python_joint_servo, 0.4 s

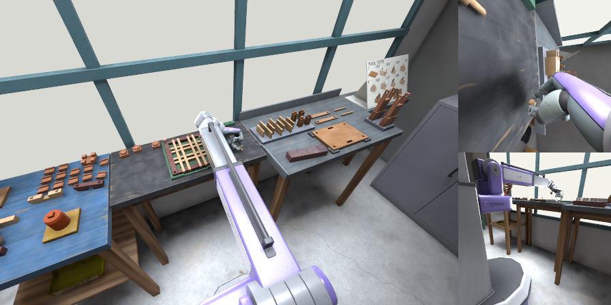R joints 4 91 204 -52 -101 43, 669 -199 849, -59 -25 -77, 39 -92 0, 0, tips 15 41 122, 15 67 123, 7 34 76, -8 29 68, -17 31 60. Torso joints 501. Base. Camera 32 137 1487, 67 -30 -68, -41 -91 0
arm.servo_j([0.075, 1.587, 0.204, -0.903, -1.757, 0.753])
arm.gripper.move(0.000)
arm.move_thumb(0.015, 0.041, 0.122)
arm.move_index(0.015, 0.067, 0.123)
arm.move_middle(0.007, 0.034, 0.076)
arm.move_ring(-0.008, 0.029, 0.068)
arm.move_little(-0.017, 0.031, 0.060)
torso.move(0.501)
base.move(0.000, 0.000, 0.000)

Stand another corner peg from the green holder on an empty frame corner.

arm.servo_j([0.096, 1.680, 0.210, -0.798, -1.735, 0.736])
arm.gripper.move(0.001)
arm.move_thumb(0.015, 0.047, 0.120)
arm.move_index(0.016, 0.063, 0.123)
arm.move_middle(0.006, 0.033, 0.076)
arm.move_ring(-0.009, 0.029, 0.067)
arm.move_little(-0.016, 0.031, 0.062)
